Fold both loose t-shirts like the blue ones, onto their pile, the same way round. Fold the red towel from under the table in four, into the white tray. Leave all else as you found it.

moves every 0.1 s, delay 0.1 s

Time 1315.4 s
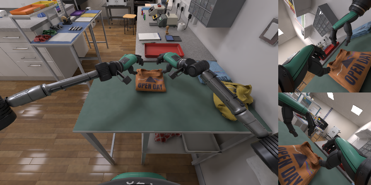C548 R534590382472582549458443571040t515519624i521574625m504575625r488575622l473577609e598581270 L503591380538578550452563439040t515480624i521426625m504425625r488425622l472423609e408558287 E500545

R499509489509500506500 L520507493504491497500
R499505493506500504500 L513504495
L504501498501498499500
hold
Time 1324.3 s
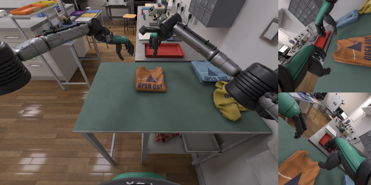C548 R523577402496598517483483597052t515514624i521580625m504581625r487580621l473582609e577549301 L485581397517598513423521440045t515483625i521423625m504423625r488423622l472420609e426534301 E500545

L501499500500500501500
hold
hold
R499501500 L500501499
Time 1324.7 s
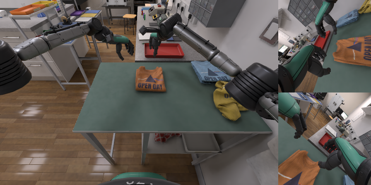C548 R523577402496598517483482597052t515514624i521580625m504581625r487580621l473582609e577549301 L485581397516598513423521440045t515483625i521423625m504423625r488423622l472420609e426534301 E500545

R499508500e495516500 L501507499e499522500
R500517500499500500500e491533500 L501516500e500545501
R500526500e490543501 L499526501499500500500e502555501
R499526501e491543501 L499525502e503553501
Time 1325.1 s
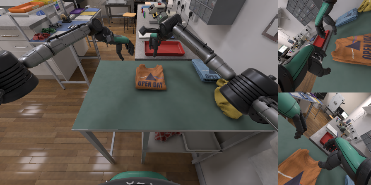C549 R523578401496599516483483597052t515514624i521581625m504581625r487581621l473582609e574555299 L486582395516598512423520440045t515483625i521423625m504423625r488423622l472420609e426544300 E500545

R499522500e491540501 L499521501e504549501
R500514499e491536502 L500514500e504543501
R500505498e491526501 L500504499501500500500e506532501
R500499499501500499500e493512500 Le505517500
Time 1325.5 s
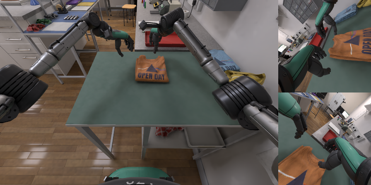C551 R523576397496599516483483597052t515514624i521581625m504581625r487580621l473582609e570561296 L485580392516598512423520440045t515483625i521423625m504423625r488423622l472420609e428553297 E500545

Re496501499
R500500499500500500500
hold
Rt500501500i500499500l500499500
